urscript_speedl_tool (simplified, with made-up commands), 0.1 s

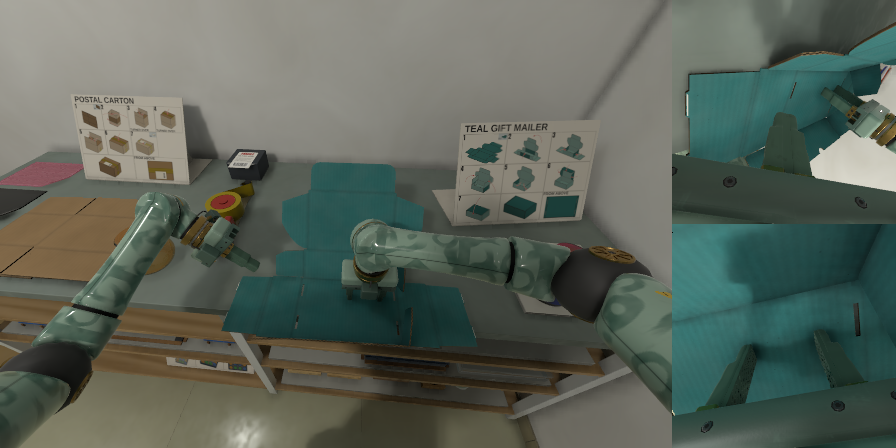R 69 533 320, 0 99 12, 100 0 -6, 60. L -191 469 359, 73 67 -11, 67 -74 2, 0. Base. Head 5 43. Camera 1389, 0 69 73, 100 0 0

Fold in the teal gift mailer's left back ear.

right: speedl(in_tool([-0.006, -0.001, 0.012, 0.00, 0.00, 0.00]), a=5)
right: rq_move(116)
left: speedl(in_tool([0.191, -0.011, 0.001, 0.00, 0.00, 0.00]), a=5)
left: rq_move(255)
set_base([0.000, 0.000, 0.00])
set_head([0.00, 0.00])
